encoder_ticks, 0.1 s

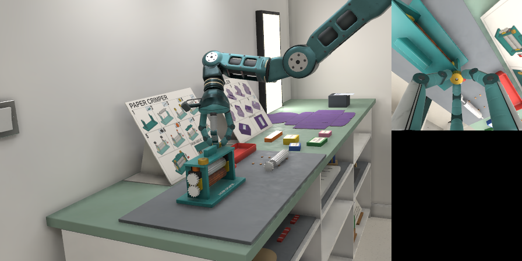R joints 23 43 56 40 -107 83, 569 -135 996, 0 0 -100, -11 -99 0, 22, tips 0 -20 152, 17 10 151, -17 10 151. Torso joints 812. Base. Camera 560 1089 1277, 6 -98 -19, -100 -4 -7
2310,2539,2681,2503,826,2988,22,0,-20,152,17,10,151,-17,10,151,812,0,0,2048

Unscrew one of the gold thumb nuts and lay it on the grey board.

2307,2556,2648,2493,801,2929,20,0,-21,152,18,10,151,-18,10,151,812,0,0,2048
